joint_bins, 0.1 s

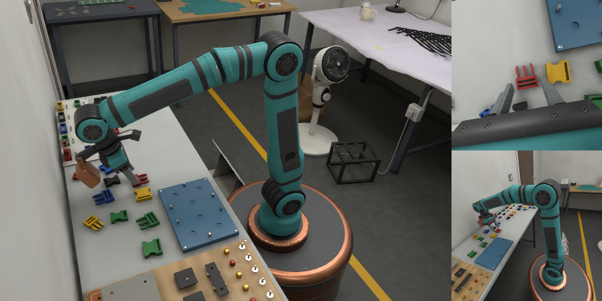R joints 29 6 103 -2 93 -5, 547 -274 887, -35 15 -93, 40 92 0, 55. Base. Camera 1007 482 1632, -61 -51 -60, -66 75 4

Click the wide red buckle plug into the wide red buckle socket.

128 128 128 128 128 128 127 128 128 128
